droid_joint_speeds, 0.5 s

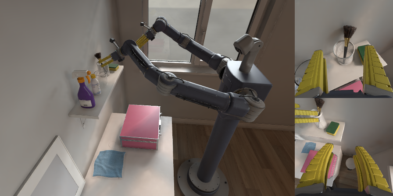R joints 102 49 -66 93 -133 94 9, 733 -307 636, 73 20 -65, 17 -98 -11, 61. L joints 101 1 -77 48 -144 67 21, 912 -66 601, 83 -23 -50, -26 -97 1, 106. Camera 471 947 1069, 11 -79 -60, -99 -14 0

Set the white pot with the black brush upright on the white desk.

[0.00, 0.00, 0.00, 0.00, 0.00, 0.00, 0.00, 0.45, -0.09, -0.17, 0.05, -0.40, 0.07, -0.24, -0.14, 0.04]
